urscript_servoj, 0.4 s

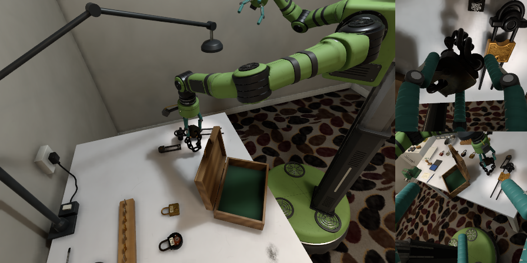R joints 55 35 -21 101 -68 87 -37, 464 -71 482, -4 92 -38, 100 5 2, 102. L joints 78 52 -97 72 -92 70 92, 539 365 139, 3 -2 -100, 95 -32 4, 63. Torso joints 784. Camera 127 905 740, 42 -60 -68, -86 -51 -8
servoj([0.9575, 0.6083, -0.3606, 1.7611, -1.1917, 1.5102, -0.6433]) # right
rq_move(0) # right
servoj([1.3580, 0.9067, -1.6870, 1.2482, -1.6024, 1.2235, 1.5991]) # left
rq_move(99) # left
set_torso([0.784])

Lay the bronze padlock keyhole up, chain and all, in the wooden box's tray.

servoj([0.9559, 0.6111, -0.3577, 1.7677, -1.1897, 1.5094, -0.6399]) # right
servoj([1.4154, 1.0464, -1.7178, 1.4990, -1.6256, 1.1666, 1.5260]) # left
rq_move(127) # left
